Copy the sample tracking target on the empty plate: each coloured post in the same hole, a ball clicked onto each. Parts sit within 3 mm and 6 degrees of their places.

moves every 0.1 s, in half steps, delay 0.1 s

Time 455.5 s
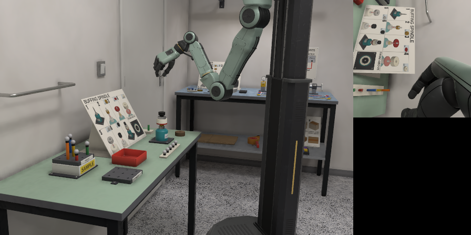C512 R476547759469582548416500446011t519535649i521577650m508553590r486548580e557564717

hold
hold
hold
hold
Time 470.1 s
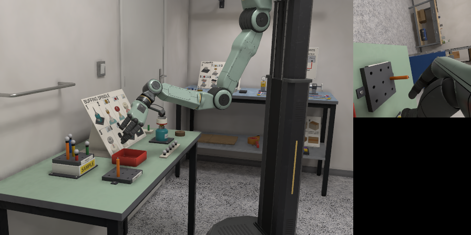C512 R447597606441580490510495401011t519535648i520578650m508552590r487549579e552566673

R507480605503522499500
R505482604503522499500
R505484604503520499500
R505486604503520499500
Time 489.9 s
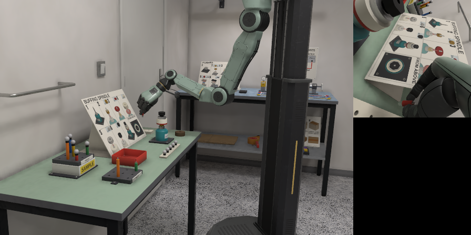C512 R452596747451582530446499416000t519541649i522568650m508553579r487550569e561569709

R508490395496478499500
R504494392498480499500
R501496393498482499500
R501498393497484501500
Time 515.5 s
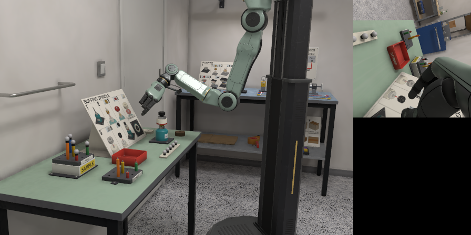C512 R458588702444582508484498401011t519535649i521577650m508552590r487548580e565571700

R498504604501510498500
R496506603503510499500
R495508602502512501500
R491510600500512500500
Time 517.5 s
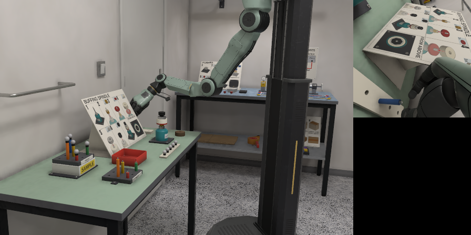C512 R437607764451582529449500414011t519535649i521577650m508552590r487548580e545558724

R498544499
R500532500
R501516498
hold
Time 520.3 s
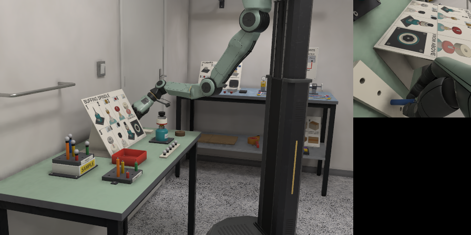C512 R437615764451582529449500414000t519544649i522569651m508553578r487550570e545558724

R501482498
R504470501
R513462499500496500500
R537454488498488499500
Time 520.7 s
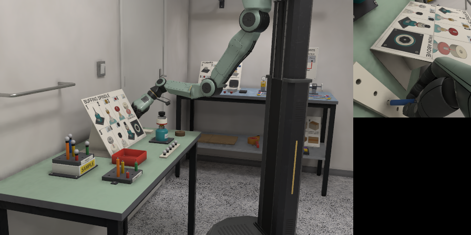C512 R438611764450582529449500414000t519544649i522569651m508553578r487550570e546559723

R561450473497482498500
R565456449496478499500
R554462426496478499500
R536470409497482498500t502509498
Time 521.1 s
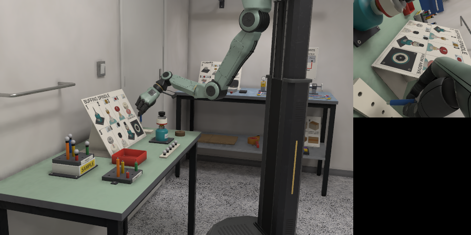C512 R450600755447582520462498408000t519544649i522569651m508553578r487550570e554564718

R521478399498486499500
R511486392498486499500
R507488392498486499500
R501490393498488499500
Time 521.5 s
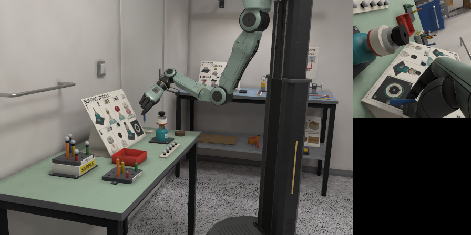C512 R454595729446583513473498404000t520544650i522569651m508553578r487550570e559569708

R499494394498488499500
R497496392499488502500
R497496392499488502500
R494498393497488501500
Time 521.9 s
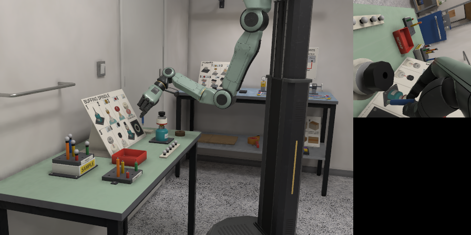C512 R454594708445583509480498402000t520544650i522569651m508553578r487550570e562571700

R491500394497488501500
R491500394498488503500
R491502394498486503500
R490504395497486501500
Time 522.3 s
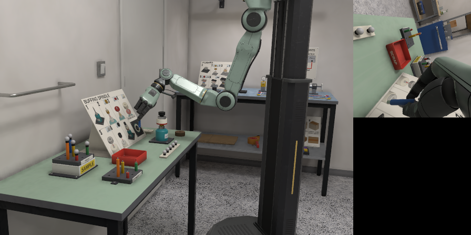C512 R452594684444583504489497401000t520544650i522569651m508553578r487550570e563571694

R490504395497488501500
R489504394497488501500
R489506394497488501500
R489506394497488501500t503509497
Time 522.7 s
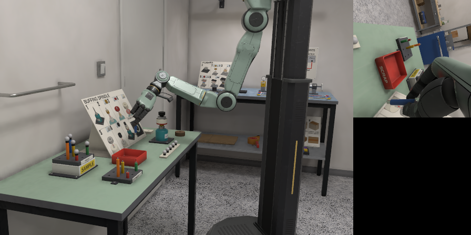C512 R449596658444583498499497400000t520544650i522569651m508553578r487550570e559571689

R489508394496488502500
R488510396496488502500
R488512396499488502500
R486514395499488502500
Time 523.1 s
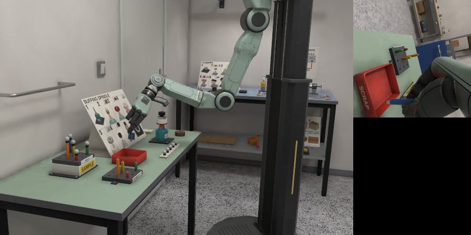C512 R447598637444582492507496400000t521544649i522569651m508553578r487550570e554568683

R486514395497488501500
R486516397497486501500
R485520399497486501500
R487526400497486501500
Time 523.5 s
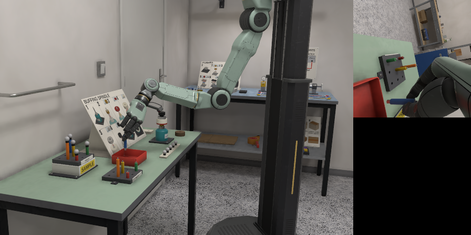C512 R443601613445582487516495401000t521544649i522569651m508553578r487550570e546564674

R489530408497488501500
R490536438497492501500
R494540470
R498526489497498501500
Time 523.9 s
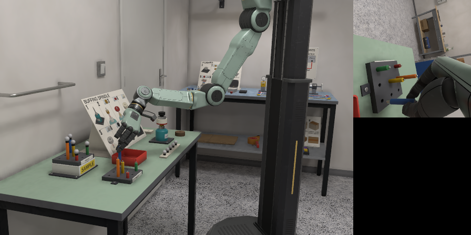C512 R441609596446582482523494403000t521544649i522569651m508553578r487550570e540560668

hold
hold
R501500503
R499500502
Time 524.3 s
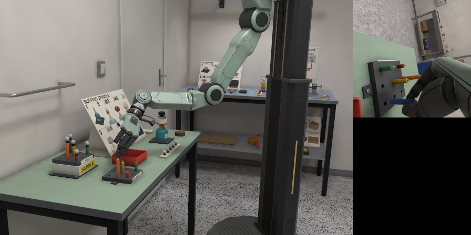C512 R441611596446582481524493403000t521544649i522569651m508553578r487550570e540560668

R496500502
R494500501501500503500
R496502499
R498506499
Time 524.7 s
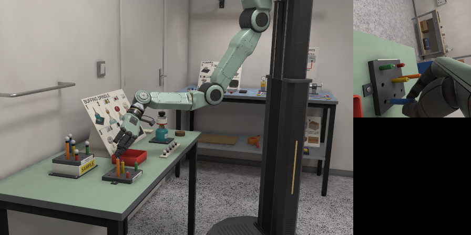C512 R440611596445581481524494403000t521544649i522569651m508553578r487550570e540559668

R500506500
R502508501t500509498
R502510501
R500510500
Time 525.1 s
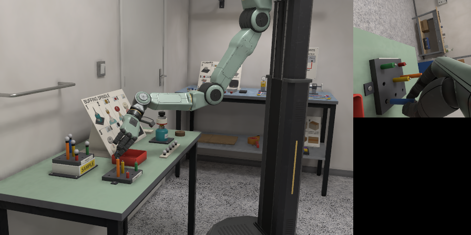C512 R440613596445581481524494403000t520544649i522569651m508553578r487550570e539559668

hold
hold
hold
hold
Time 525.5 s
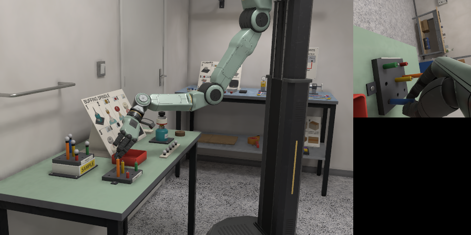C512 R440614596445581481524494403000t520544649i522569651m508553578r487550570e539559668

R500506500
R500512500t501507498i500494498
R500510500t500502499i500498499
Rt500499500i501500500
Ri501500500
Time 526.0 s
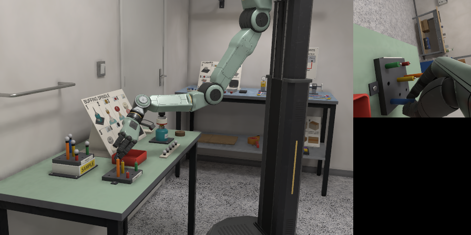C512 R440616596445581481524494403000t520544649i522570651m508553578r487550570e539559668

Rt500499500i500501500
Rt500499500
Rt500497500i499503500
Rt500494500i499506500m500500502r500499503
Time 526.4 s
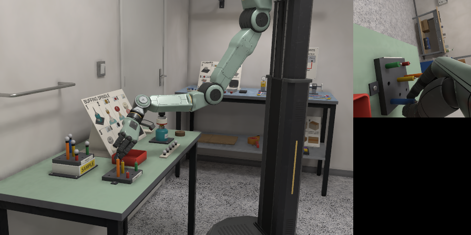C512 R440616596445581481524494403003t520541650i522572651m508553578r487550570e539559668

Rt500494499i499506499m500498505r500499506
Rm500498506r500499507
Ri499501500m500500503r500499506
Rm500500503r500499504
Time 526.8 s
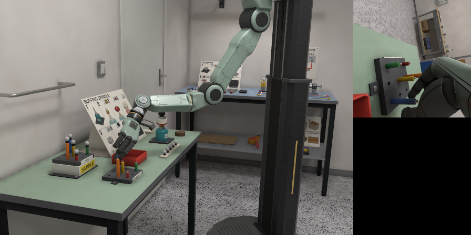C512 R440616596445581481524494403010t520536649i521577650m508552584r487549577e539559668

Rm500500503
hold
Rm499500503r500500501
Rm499500503
hold
R500496500t500499500i500501499m500501502
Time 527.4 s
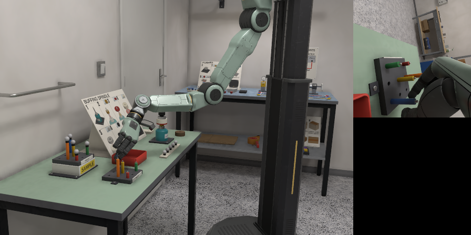C512 R440616596445581481524494403009t520536648i521577651m508551588r487548580e539559668

R501478503t500495500i500504499m500501501
R506460509
R522456536501498498500i499504500
R539464564
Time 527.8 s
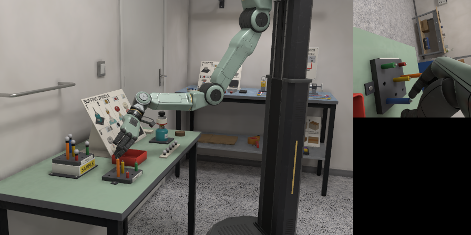C512 R442608599445582481525494403016t519531648i521580650m508552590r487548580e542561670

R550474584502498501500
R555480591502498501500
R553484593503498499500
R555488591503498499500
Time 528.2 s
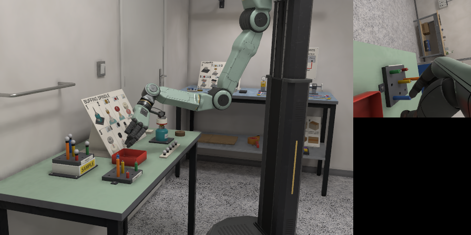C512 R454603619445581481526495404017t519531648i520581650m508552590r487548580e555569679

R556494593503498499500
R555496594504498498500
R555500594
R555506594503498499500
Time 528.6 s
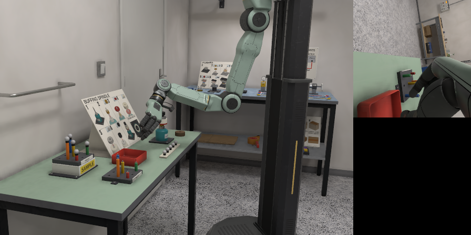C512 R467602639445582481528497404017t519531648i520581650m508552590r487548580e569573686

R556512593503496499500
R556514593
R556518593503498499500
R555524591
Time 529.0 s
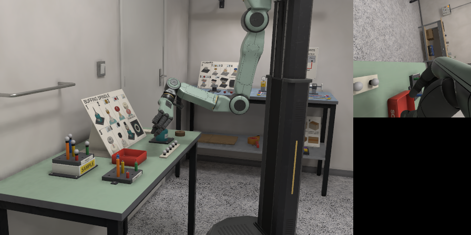C512 R478604657445581481530497405017t519531648i520581650m508552590r487548580e581575690

R553528590504498498500
R555530591504498498500
R553534590503498499500
R551538586503498499500
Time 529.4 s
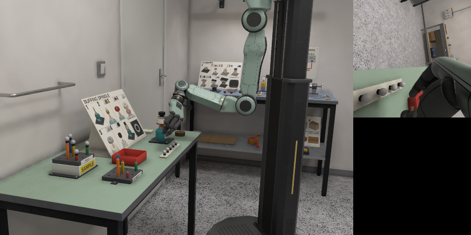C512 R490610677445581480532498405017t519531648i520581650m508552590r487548580e589575689

R544538575
R535534557
R519522532504500498500
hold
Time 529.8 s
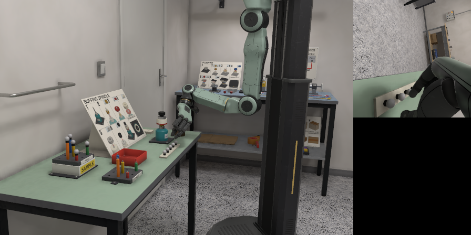C512 R499617691445581480533499405017t520531648i520581650m508552590r487548580e591575688

hold
hold
R497516501
R497530501
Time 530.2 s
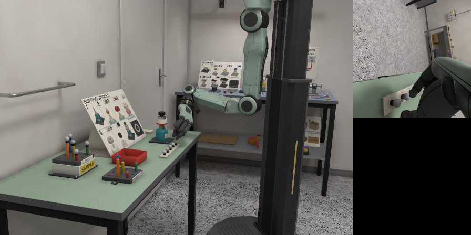C512 R499618692446582481533500405017t519531648i520581650m508552590r487548580e591575688

R500532500
R500524500
R500514500
hold
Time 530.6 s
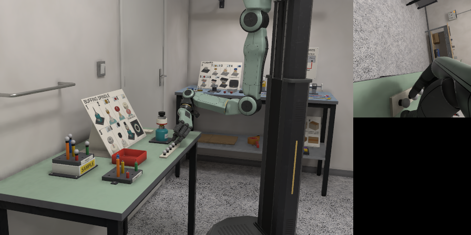C512 R499624692446582481533500405017t520531648i520581650m508552590r487548580e591575688

hold
Rt500502500i500499500
Rt500505500i500496500
hold
Rt500504500i501496500
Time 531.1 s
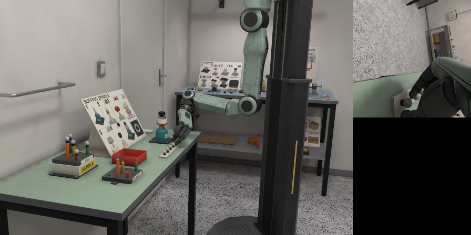C512 R499624692446582481533500405013t520534648i520579650m508552590r487548580e591575688

Rt500504500i501496500
Ri501496500
Rt500503500i500496500
Rt500504500i500496500
